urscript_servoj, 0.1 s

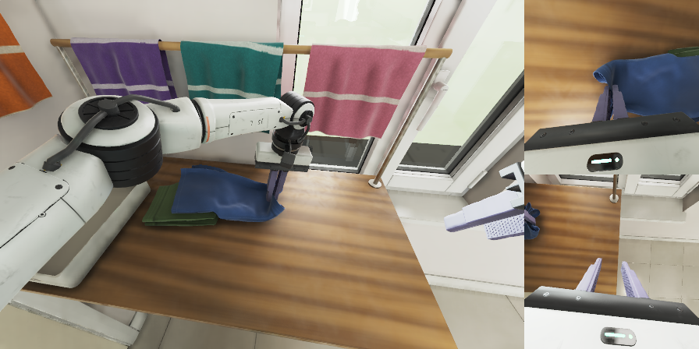R joints 137 88 -104 141 -81 99 -114, 330 -336 197, 34 -5 -94, -22 -97 -3, 47. L joints 96 -10 -108 47 -77 87 -122, 535 -29 40, -1 14 -99, -5 99 14, 7. Torso joints 272. Base. Head 0 42. Camera 154 0 468, 74 0 -67, 0 -100 0
servoj([2.3889, 1.5308, -1.8220, 2.4537, -1.4169, 1.7345, -1.9913]) # right
rq_move(161) # right
servoj([1.6746, -0.1819, -1.8875, 0.8219, -1.3429, 1.5219, -2.1208]) # left
rq_move(242) # left
set_torso([0.272])
set_base([0.000, 0.000, 0.0000])
set_head([0.0002, 0.7337])

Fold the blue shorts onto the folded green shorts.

servoj([1.7284, -0.1175, -1.8531, 0.9033, -1.3216, 1.5388, -2.1078]) # left
rq_move(246) # left
set_head([-0.0022, 0.7327])
